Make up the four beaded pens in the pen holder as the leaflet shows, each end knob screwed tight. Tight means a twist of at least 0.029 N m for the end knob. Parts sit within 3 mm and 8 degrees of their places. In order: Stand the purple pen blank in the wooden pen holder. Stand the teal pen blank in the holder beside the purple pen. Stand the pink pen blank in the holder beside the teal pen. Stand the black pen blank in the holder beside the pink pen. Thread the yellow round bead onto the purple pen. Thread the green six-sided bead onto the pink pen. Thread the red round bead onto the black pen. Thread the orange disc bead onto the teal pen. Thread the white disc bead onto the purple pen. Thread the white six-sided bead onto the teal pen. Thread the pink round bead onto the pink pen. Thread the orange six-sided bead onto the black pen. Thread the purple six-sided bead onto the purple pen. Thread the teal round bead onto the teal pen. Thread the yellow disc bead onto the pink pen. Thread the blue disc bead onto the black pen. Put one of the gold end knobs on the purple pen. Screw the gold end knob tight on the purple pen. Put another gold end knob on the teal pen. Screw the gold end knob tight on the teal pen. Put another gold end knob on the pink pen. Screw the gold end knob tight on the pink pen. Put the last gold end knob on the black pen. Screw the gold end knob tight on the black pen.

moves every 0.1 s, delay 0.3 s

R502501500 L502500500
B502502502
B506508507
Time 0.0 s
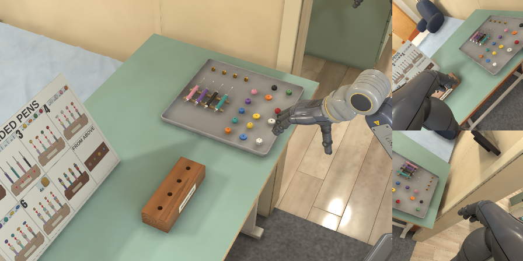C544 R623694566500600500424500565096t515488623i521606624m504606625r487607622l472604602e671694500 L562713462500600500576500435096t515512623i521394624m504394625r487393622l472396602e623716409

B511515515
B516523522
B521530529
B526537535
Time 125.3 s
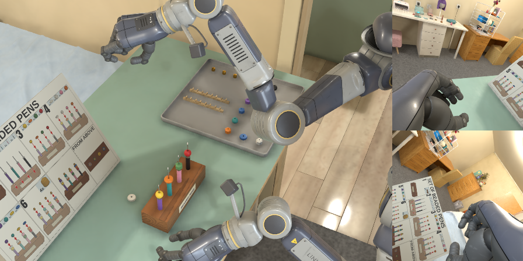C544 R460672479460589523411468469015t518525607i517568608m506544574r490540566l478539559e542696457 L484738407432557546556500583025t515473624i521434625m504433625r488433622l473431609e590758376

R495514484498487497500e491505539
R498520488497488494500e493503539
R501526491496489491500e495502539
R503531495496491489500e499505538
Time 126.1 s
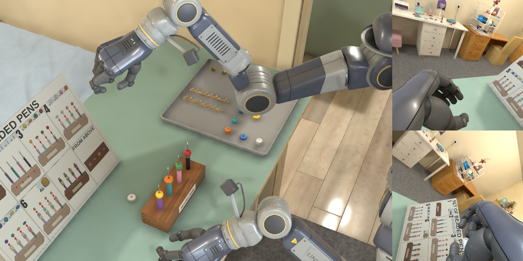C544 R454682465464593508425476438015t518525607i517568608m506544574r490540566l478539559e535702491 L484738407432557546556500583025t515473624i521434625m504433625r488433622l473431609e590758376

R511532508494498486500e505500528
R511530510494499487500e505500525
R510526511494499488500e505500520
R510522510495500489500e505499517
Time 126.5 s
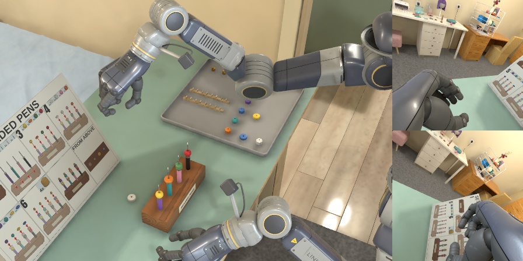C544 R457696466481598499426486434015t518525607i517568608m506544574r490540566l478539559e536704505 L484738407432557546556500583025t515473624i521434625m504433625r488433622l473431609e590758376

R510519509495501490500e504499515
R509516507496501492500e504499513
R507512506497501493500e503498509
R505508505498500495500e502498505
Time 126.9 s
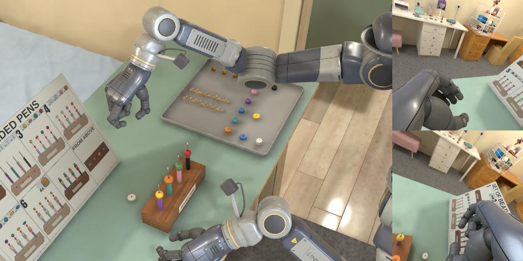C544 R462710470502599490425495434015t518525607i517568608m506544574r490540566l478539559e539705515 L484738407432557546556500583025t515473624i521434625m504433625r488433622l473431609e590758376

R504505503498500497500e501498504
Re500498501
hold
hold
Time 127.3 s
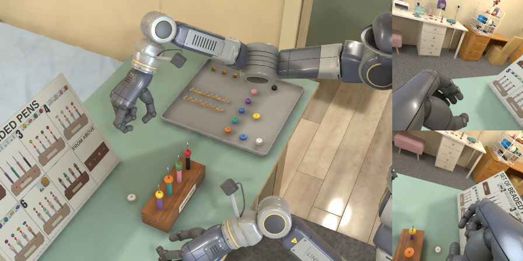C544 R466715473513598485424500435015t518525607i517568608m506544574r490540566l478539559e541705520 L484738407432557546556500583025t515473624i521434625m504433625r488433622l473431609e590758376

hold
hold
hold
hold
R501500499
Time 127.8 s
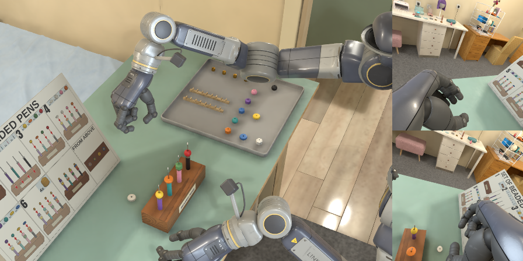C544 R466716473514598484424500435015t518525607i517568608m506544574r490540566l478539559e541705520 L484738407432557546556500583025t515473624i521434625m504433625r488433622l473431609e590758376

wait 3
R498510499
R493521498
R487534497
R483542496501500501500
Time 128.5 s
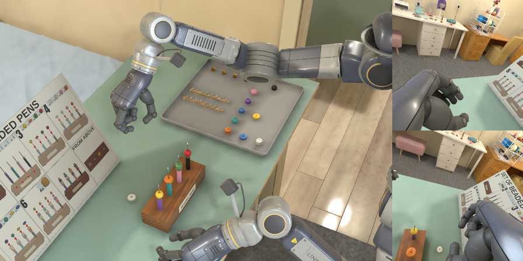C544 R466715472514598484424500435015t518525607i517568608m506544574r490540566l478539559e541705520 L484738407432557546556500583025t515473624i521434625m504433625r488433622l473431609e590758376

R485546496
R490545498
R496544499
R499543500
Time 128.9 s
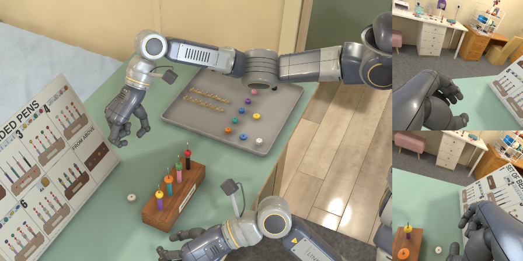C544 R461726472514598484424500435015t518525607i517568608m506544574r490540566l478539559e541708516 L484738407432557546556500583025t515473624i521434625m504433625r488433622l473431609e590758376

R501543500
R501543500
R501543500e504510496
R501541500
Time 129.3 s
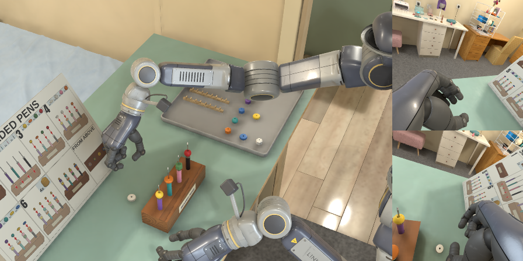C544 R457746471513598485424500435015t518525607i517568608m506544574r490540566l478539559e542715513 L484738407432557546556500583025t515473624i521434625m504433625r488433622l473431609e590758376

R501534500
R502525500
R502512500
R501504500
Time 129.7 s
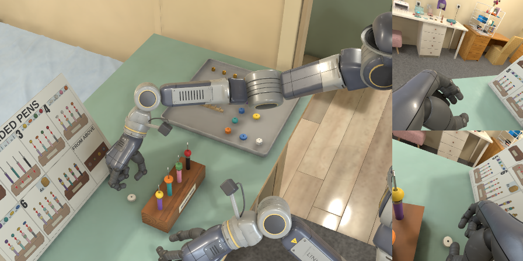C544 R457767471513598485424500435015t518525607i517568608m506544574r490540566l478539559e544720511 L484738407432557546556500583025t515473624i521434625m504433625r488433622l473431609e590758376

hold
hold
R500507499
R499514498499501499500
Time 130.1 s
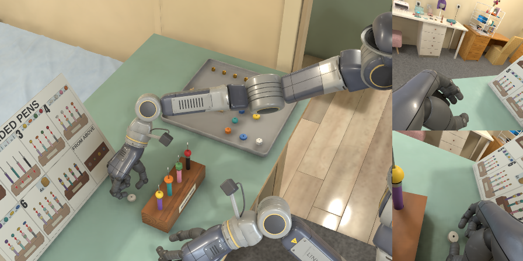C544 R457773471513598485424500435015t518525607i517568608m506544574r490540566l478539559e545722509 L484738407432557546556500583025t515473624i521434625m504433625r488433622l473431609e590758376

R500516498
R501513499500500500500
R502508499
hold
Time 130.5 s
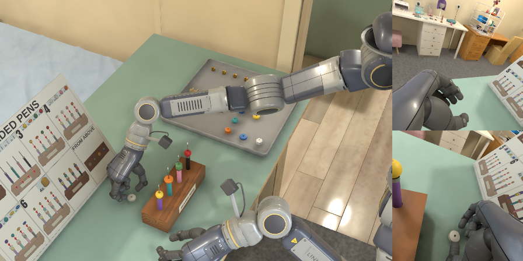C544 R456776470514598484424500435015t518525607i517568608m506544574r490540566l478539559e544721507 L484738407432557546556500583025t515473624i521434625m504433625r488433622l473431609e590758376

hold
Rt500504500i500496500
R501502500t500505500
Ri500495500
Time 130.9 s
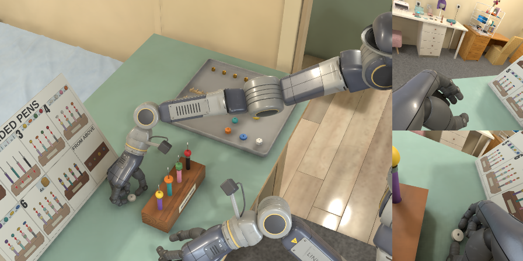C544 R456779470514598484424500435015t517526606i517568608m506544574r490540566l478539559e543721506 L485738407432557546556500583025t515473624i521434625m504433625r488433622l473431609e590758376

Ri501495500
Ri501495500
Rt500498500i500499500
Rt500501499i500498499m500500498r500501499l501500499
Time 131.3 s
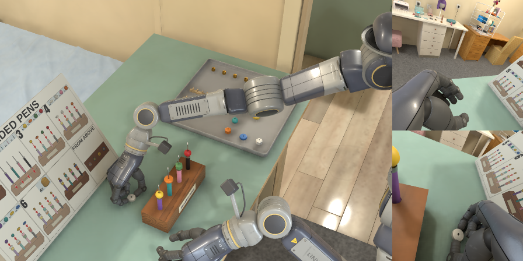C544 R456780470514598484424500435010t518529606i518564608m506544574r490540566l478539559e543721505 L485738407432557546556500583025t515473624i521434625m504433625r488433622l473431609e590758376

Rm500500497r500500497l501500497
Rt500504499i500497499m500500497
R502498501m500500497r500500497
R502492501m500500497r500500497l500500498
R501481501
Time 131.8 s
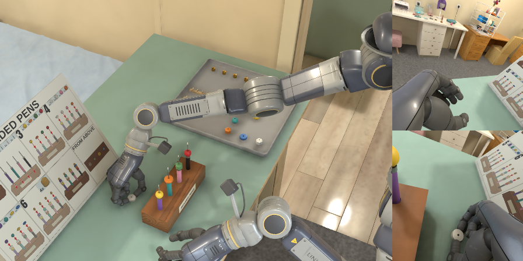C544 R456780470514598484424500435008t518530606i518562607m506544572r490540564l479539558e543721505 L484738407432557546556500583025t515473624i521434625m504433625r488433622l473431609e590758376

R501471500t500501500m500500497r500501497l500501498
R502461500r500501499
R502454500m500500499
R501451500e494483510
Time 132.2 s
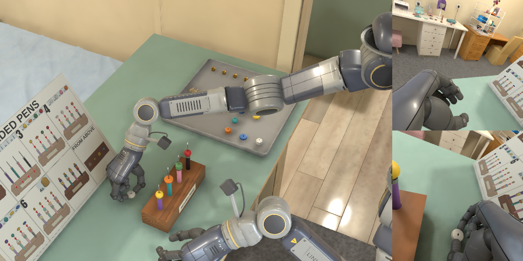C544 R456774470514598484424500435007t518531606i518562608m506544569r490540561l479539555e544721507 L484738407432557546556500583025t515473624i521434625m504433625r488433622l473431609e590758376

R501451500
R502451500
R504454499500501500500
R511466493500506500500
